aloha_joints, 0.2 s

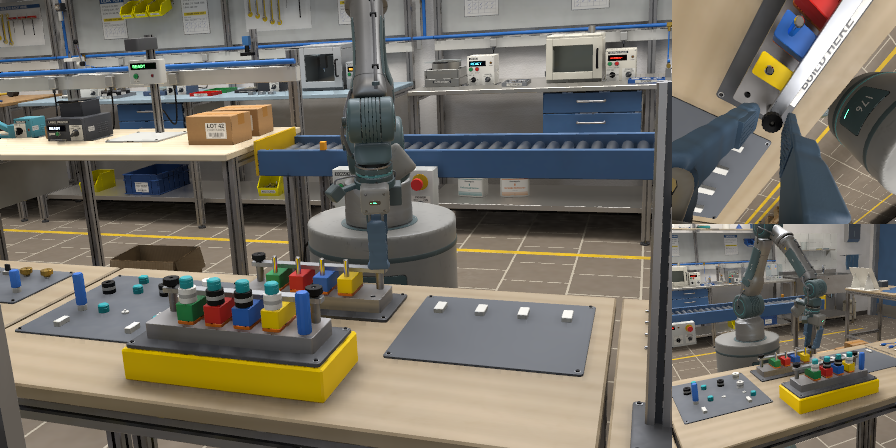R joints -8 18 122 0 49 -89, 425 58 84, -16 -2 -99, -98 -13 16, 32. Torso joints 115. Base. Camera 1765 273 496, -95 -20 -25, -19 98 -6
[-0.145, 0.314, 2.126, 0.001, 0.857, -1.562, 0.35, 0.115, 0.000, 0.000, 0.000]

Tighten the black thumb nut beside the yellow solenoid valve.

[-0.178, 0.312, 2.131, -0.105, 0.845, -1.959, 0.35, 0.115, 0.000, 0.000, 0.000]
